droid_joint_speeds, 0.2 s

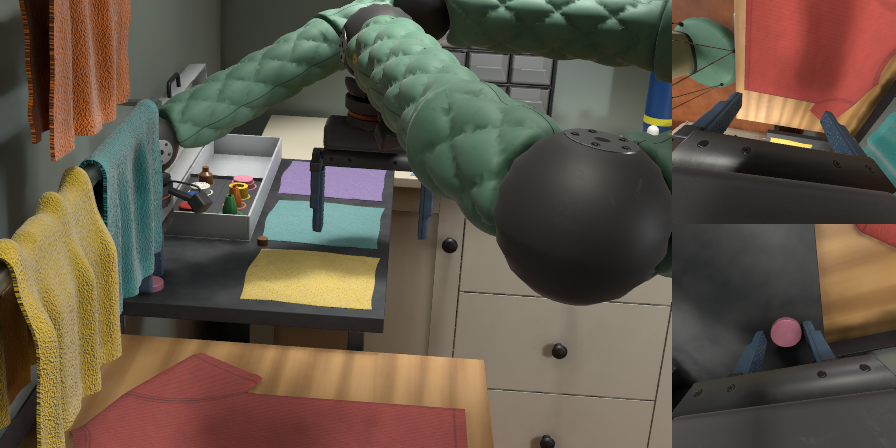R joints 92 24 -113 68 100 -69 42, 965 -148 18, 0 0 -100, 0 100 0, 52. L joints 99 50 -93 125 97 -90 -15, 620 162 251, 0 0 -100, 100 0 0, 110. Torso joints 679. Base. Camera 562 1331 708, 8 -93 -37, -99 -10 4

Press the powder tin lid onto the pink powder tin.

[-0.01, 0.00, 0.00, -0.01, -0.01, 0.00, 0.00, 0.52, 0.00, 0.00, 0.00, 0.00, 0.00, 0.00, 0.00, 0.00, 0.000, 0.000, 0.000, 0.00]
